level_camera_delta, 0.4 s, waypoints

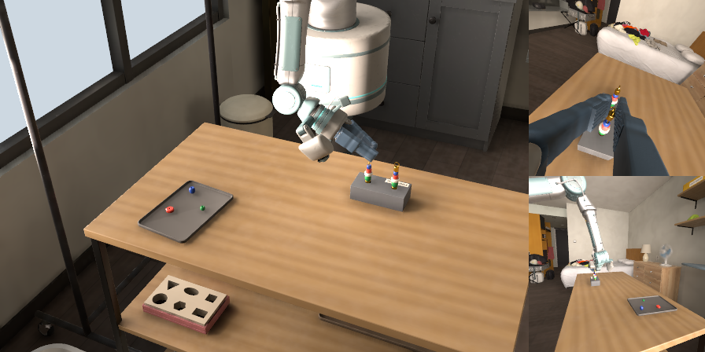R 239 859 1359, 81 48 -35, -37 -5 -93, 10. Base. Camera 989, -2 56 83, 100 3 0

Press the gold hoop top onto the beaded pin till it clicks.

R501505500500500500490 B501500500
